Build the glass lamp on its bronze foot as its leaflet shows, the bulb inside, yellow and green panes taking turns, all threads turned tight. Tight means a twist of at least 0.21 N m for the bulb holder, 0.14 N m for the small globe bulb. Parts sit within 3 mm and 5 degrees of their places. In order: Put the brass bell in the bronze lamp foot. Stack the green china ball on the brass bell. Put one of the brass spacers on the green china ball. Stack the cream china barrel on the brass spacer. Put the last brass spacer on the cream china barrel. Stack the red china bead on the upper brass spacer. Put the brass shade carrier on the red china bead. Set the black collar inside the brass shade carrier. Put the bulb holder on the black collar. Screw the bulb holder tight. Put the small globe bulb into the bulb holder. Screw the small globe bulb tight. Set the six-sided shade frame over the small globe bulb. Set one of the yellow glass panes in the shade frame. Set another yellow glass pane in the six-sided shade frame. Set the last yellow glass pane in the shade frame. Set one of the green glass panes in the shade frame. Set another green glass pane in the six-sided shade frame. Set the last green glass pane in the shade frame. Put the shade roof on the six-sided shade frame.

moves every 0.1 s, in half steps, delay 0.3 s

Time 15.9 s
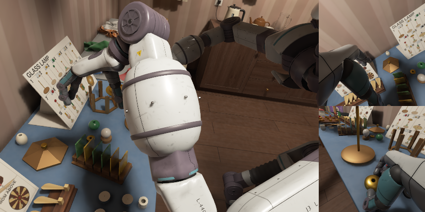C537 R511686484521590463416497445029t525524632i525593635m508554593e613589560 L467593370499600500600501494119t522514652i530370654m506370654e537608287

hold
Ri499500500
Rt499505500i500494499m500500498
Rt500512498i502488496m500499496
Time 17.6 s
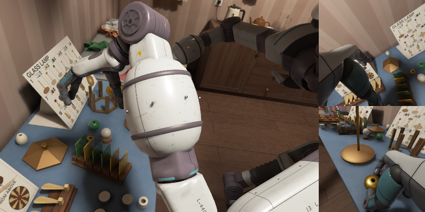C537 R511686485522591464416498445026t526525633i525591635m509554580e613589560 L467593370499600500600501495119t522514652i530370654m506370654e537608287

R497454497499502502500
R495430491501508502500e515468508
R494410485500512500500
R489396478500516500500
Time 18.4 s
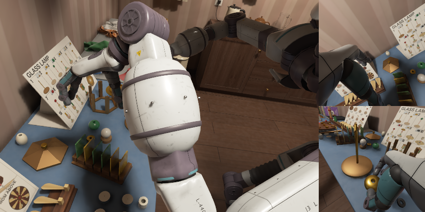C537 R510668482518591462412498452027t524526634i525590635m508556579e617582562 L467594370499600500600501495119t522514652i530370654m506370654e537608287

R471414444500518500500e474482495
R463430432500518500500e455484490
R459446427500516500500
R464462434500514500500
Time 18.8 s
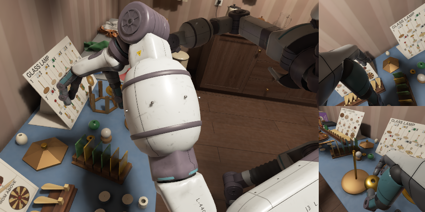C537 R506648475514591460407498463027t524526634i525590635m508556579e619578562 L467594370499600500600501495119t522514652i530370654m506370654e537608287

R473474450498510501500
R486484473
R497494490
hold
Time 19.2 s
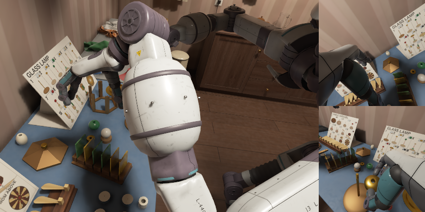C537 R498636461509591459403498474027t524526634i525590635m508556579e609576560 L467594370499600500600501495119t522514652i530370654m506370654e537608287

Rt502518494i502484495
hold
R501500489502502499500
R506500471503502497500
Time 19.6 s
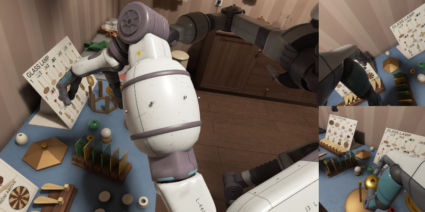C537 R496634458508590458403497477027t524526634i525590635m508556579e606576559 L467594370499600500600501495119t522514652i530370654m506370654e537608287

R512502455503500495500
R512502450503498495500
R509508460503500495500e469496488
R504512478
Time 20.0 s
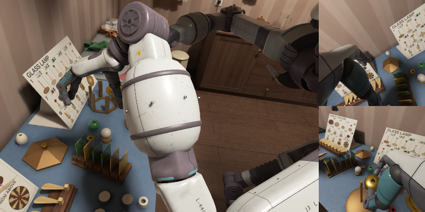C537 R497635455508591459403498477027t525526634i525591635m508556579e605576559 L467594370499600500600501495119t522514652i530370654m506370654e537608287

R502516493
R502518499
R500516500
hold
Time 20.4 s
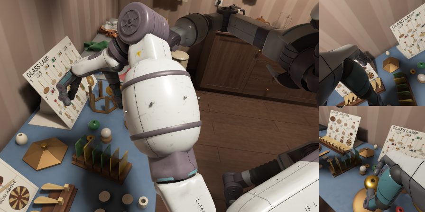C537 R498636447511591460403502477027t525526634i525591635m508556579e599576557 L467594370499600500600501495119t522514652i530370654m506370654e537609287

hold
hold
hold
R501518502
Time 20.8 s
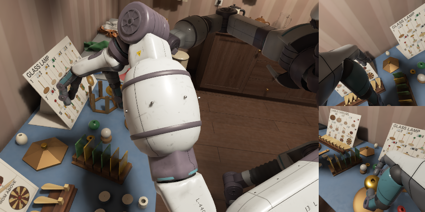C537 R499639447511591460403502477027t525526634i525591635m508556579e599577556 L467594370499600500600501495119t522514652i530370654m506370654e537609287

R501540502
R500568500
R500582500
R500592500e487526491
R500592500
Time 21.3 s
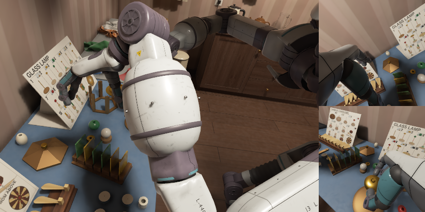C537 R499643447511591460403502477027t525526634i525591635m508556579e599578556 L467594370499600500600501495119t522514652i530370654m506370654e537609287

R500592500
R501592502
R498580501
R500562500e486522489
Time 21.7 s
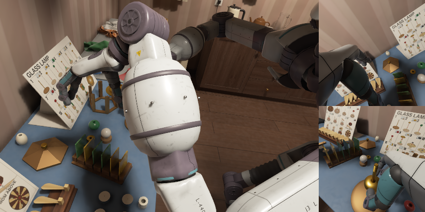C537 R498661447511591460403502477027t525526634i525590635m508556579e596584555 L467594370499600500600501495119t522514652i530370654m506370654e537608287

R500540500
R500526500
hold
hold
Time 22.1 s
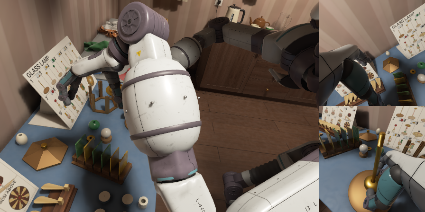C537 R499677447511591460403502477027t525526634i525590636m508556579e594590553 L467594370499600500600501495119t522514652i530370654m506370654e537609287

hold
R500502500t501514495i502488496
Rt500505499i500496499
Rt500499500i500501500
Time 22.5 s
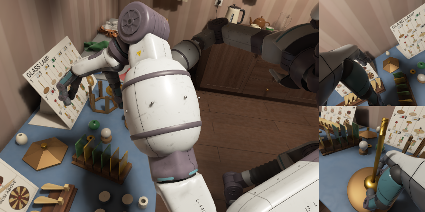C537 R499680447511591460403502477027t525526634i525590636m508556579e594591552 L467594370499600500600501495119t522514652i530370654m506370654e537609287

hold
Rt500499500i500501500
Rt500498500i500501500
Rt499497502i499503502
Rt499497502
Rt500499501
Ri499503502
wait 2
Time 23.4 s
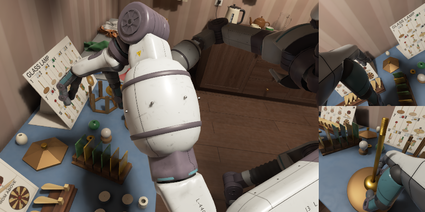C537 R499680447511591460403502477032t525522635i524593636m508556579e594591552 L467594370499600500600501495119t522514652i530370654m506370654e537609287

R499500502
R496492514i499504501
R493482527
R489470541i500501500m500499502
R489464547t499500500i500498499m500499507
R490466543m500498509
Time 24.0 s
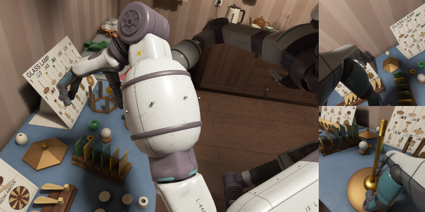C537 R498680448511591460403502477033t525522635i524595638m508556579e594591553 L467594370499600500600501495119t522514652i530370654m506370654e537609287

R493474533i500498499m500499509
R497486518m500500506
R498494507m500501504
Ri500499500
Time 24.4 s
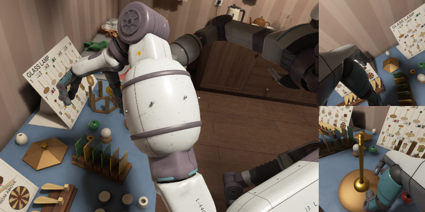C537 R496673457511591460403501477032t524522635i524595637m509554586e598587555 L467594370499600500600501495119t522514652i530370654m506370654e537609287

hold
Rm500500501
Rt500500501i500501502
Rt500494508i498509510
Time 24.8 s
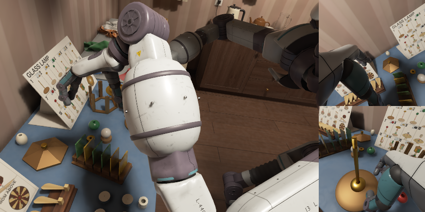C537 R496671459511591460403502477031t524522635i524593637m508555592e600586556 L467594370499600500600501495119t522514652i530370654m506370654e537609287

Rt502482516i497522516
Rt499472515i498529512
Rt500473508i500522505
Rt498483501i501509501
Rt498493499i501504500
Rt497497499
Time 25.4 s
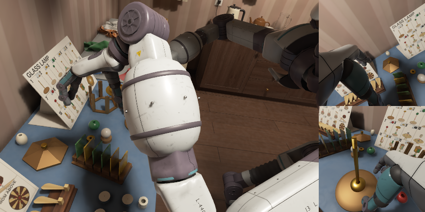C537 R496671459511591460403502477062t525504651i521618653m508555593e600586556 L467594370499600500600501495119t522514652i530370654m506370654e537609287

Ri500502499
Rt499500500i499498501
R491492497500498500500t500504501i499490502
R474480491500494500500t500508502i500487502e477490492
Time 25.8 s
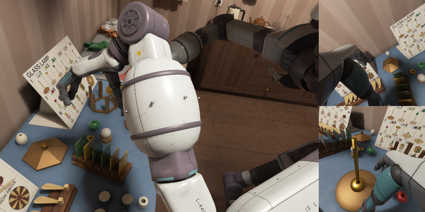C537 R496671459511591460403502477084t522487652i522628653m508555593e600586556 L467594370499600500600501495119t522514652i530370654m506370654e537609287

R451464481500490500500t500510501i500487501e458490483
R431454472501488502500t500510500i500490500e440490474
R415450467501486502500t500510500i500490500
R408456465501484502500t500510500i500490500
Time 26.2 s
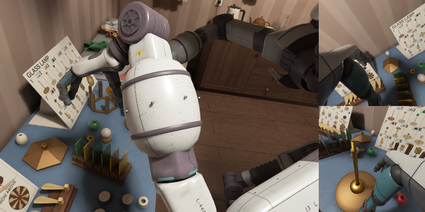C537 R494670459512591460403502476076t522491653i521619655m508555593e598585555 L467594370499600500600501495119t522514652i530370654m506370654e537609287

R404466464498482501500t500510500i500497500
R401478463498484501500t500510500i500497500e414510442
R399488461499484502500t500501500i500497500
R397494462501484502500t500509500i501486499m500500497
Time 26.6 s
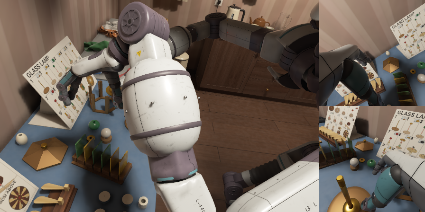C537 R478661452515591461406501466056t522504654i521605655m508555593e584584549 L467594370499600500600501495119t522514652i530370654m506370654e537609287

R401508463501484502500t500501500i500499500m500499500
R404514464499486502500t500503500i500502500m500500501e421530415
R425526472499488504500e437528427
R453532483501490504500
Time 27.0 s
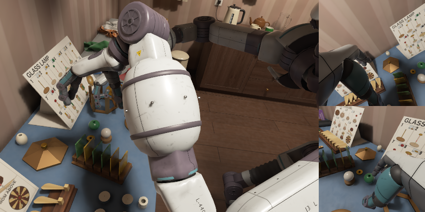C537 R458658445520591463411501455044t522512654i522599655m508555592e566588535 L467594370499600500600501495119t522514652i530370654m506370654e537608287

R479528494501494502500
R494512500501498502500
hold
hold
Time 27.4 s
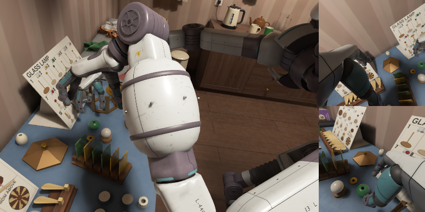C537 R443662439523590464416500446043t522514654i522600655m508554593e553594520 L467594370499600500600500495119t522514652i530370654m506370654e537609287

hold
R509514487
R515530475
R522542468
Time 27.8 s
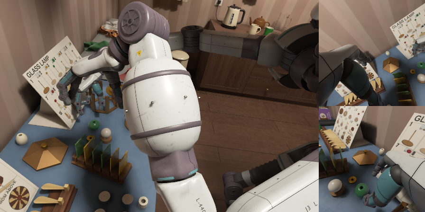C537 R442664439522591464416499445043t522515654i522600655m508555593e552596519 L467594370499600500600501495119t522514652i530370654m506370654e537608287

R519542473
R513542481
R506540492e498514492
R499534498
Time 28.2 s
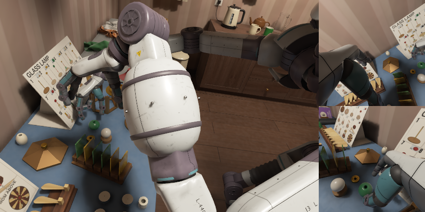C537 R445668435522591464416499445043t522515654i522600655m508555593e553598519 L467594370499600500600501495119t522514652i530370654m506370654e537609287

R500530500
R502520499
hold
hold
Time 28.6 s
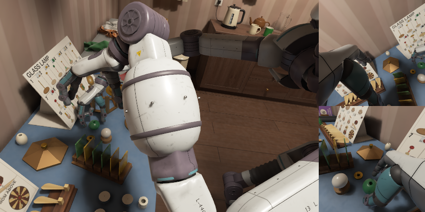C537 R446676433522591464416499445043t522515654i522600655m508555593e553601517 L467594370499600500600501495119t522514652i530370654m506370654e537608287

hold
Rt500503500i500497500
Rt500504500i500495500
Rt500504500i500495500
Rt500504500i500495500
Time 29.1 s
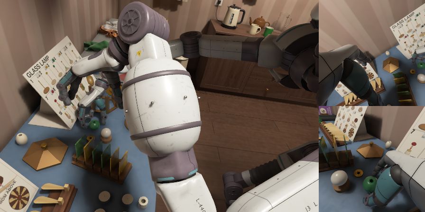C537 R447679433522591464416499445042t522515654i522600655m508555593e553603517 L467594370499600500600501495119t522514652i530370654m506370654e537608287

Rt499504500i500495500
Rt499504500i500495500
Rt500504500i500498500
Rt500505500i500500499
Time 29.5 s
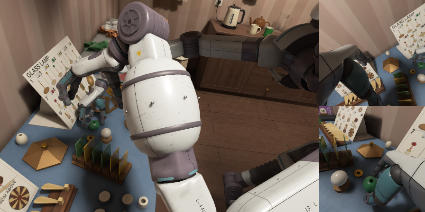C537 R447679433522591464416499445034t522520654i522594655m508555593e553603517 L467594370499600500600501495119t522514652i530370654m506370654e537609287

Rt501504499i501495499
Rt501514497i502484497m500500497
Rt502523495i504474495m500499496
Rt502526494i504472493m500499496
Rt502527494m500500496
